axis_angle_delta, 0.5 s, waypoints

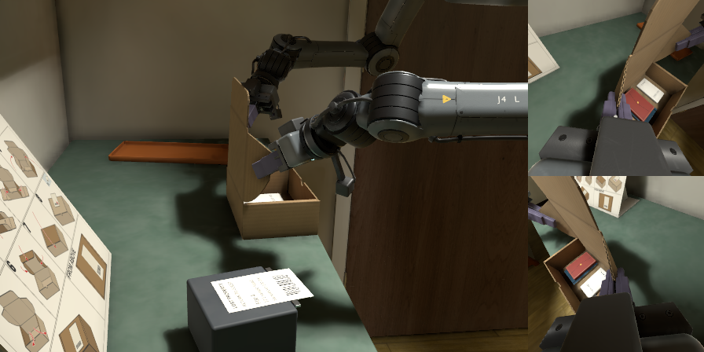R 524 -138 950, 50 66 -56, 79 -61 0, 7. L 520 142 948, 51 -65 -56, -78 -62 0, 6. Base. Camera 691 1007 1242, -18 -93 -33, -98 19 2

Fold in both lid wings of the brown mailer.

right position: -1.1 1.4 0.0; rotation: 0.00 -0.02 -1.00 20.6; gripper: 0.7
left position: -1.1 -1.4 0.0; rotation: 0.00 -0.02 1.00 20.9; gripper: 0.5
